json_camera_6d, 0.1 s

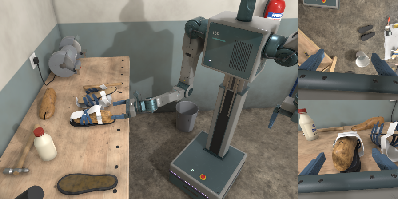R -197 62 1209, -99 16 6, -5 -60 80, 110. L 486 115 747, 0 80 61, 75 40 -52, 110. Camera 856, 0 -80 -61
{"right": {"position": [-0.197, 0.062, 1.209], "rotation": [-0.163, -0.780, -0.604, -0.050, -0.605, 0.795], "gripper": 0.110}, "left": {"position": [0.486, 0.115, 0.747], "rotation": [0.656, -0.459, 0.599, 0.755, 0.396, -0.523], "gripper": 0.110}}

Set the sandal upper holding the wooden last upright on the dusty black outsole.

{"right": {"position": [-0.159, 0.037, 1.192], "rotation": [-0.213, -0.772, -0.599, -0.050, -0.603, 0.796], "gripper": 0.110}, "left": {"position": [0.486, 0.115, 0.747], "rotation": [0.657, -0.457, 0.600, 0.754, 0.396, -0.523], "gripper": 0.110}}
